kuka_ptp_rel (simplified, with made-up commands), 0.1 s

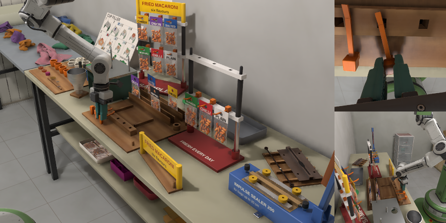R joints -99 70 139 106 -54 -58 131, 482 170 46, -10 -3 -99, 36 -93 -1, 16. Torso joints 592. Base. Camera 41 -1386 882, 39 80 -46, 90 -44 -2

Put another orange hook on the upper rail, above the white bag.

PTP_REL {A1 -0.03, A2 0.65, A3 -0.23, A4 0.94, A5 -0.30, A6 -0.34, A7 -0.32}
GRIP(0.0)
